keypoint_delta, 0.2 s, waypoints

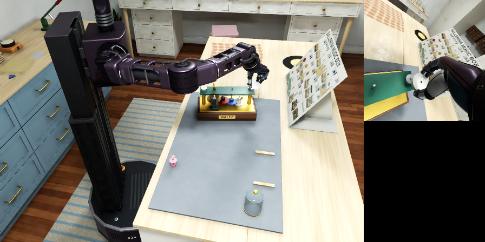R 267 651 1012, 2 100 2, 77 -3 64, 40, tips 12 11 105, 20 64 105, 5 64 105, -9 36 47, -18 35 42. Base. Camera 1704, -3 64 77, 100 5 0

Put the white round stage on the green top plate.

R483500504515499505481500497t501512499i500494499m500495499r500500500l500500500 B500500500
